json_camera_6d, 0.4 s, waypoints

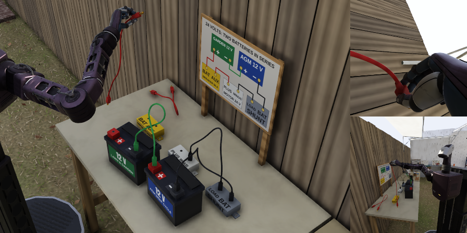R -158 -376 1636, 81 -30 51, -36 -93 3, 11, tips 13 25 105, 20 50 106, 4 49 105, -8 37 47, -18 35 42. Base. Camera 2115, 0 -76 -65
{"arm": {"position": [-0.158, -0.376, 1.636], "rotation": [-0.462, 0.209, 0.862, -0.361, -0.932, 0.033], "gripper": 0.011, "thumb": [0.013, 0.025, 0.105], "index": [0.020, 0.050, 0.106], "middle": [0.004, 0.049, 0.105], "ring": [-0.008, 0.037, 0.047], "little": [-0.018, 0.035, 0.042]}, "base": [0.000, 0.000, 0.000]}

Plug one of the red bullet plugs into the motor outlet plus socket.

{"arm": {"position": [-0.216, -0.311, 1.649], "rotation": [-0.644, 0.406, 0.648, -0.556, -0.830, -0.034], "gripper": 0.000, "thumb": [0.015, 0.049, 0.095], "index": [0.018, 0.038, 0.102], "middle": [0.005, 0.038, 0.100], "ring": [-0.008, 0.036, 0.047], "little": [-0.018, 0.034, 0.043]}, "base": [0.000, 0.000, 0.000]}
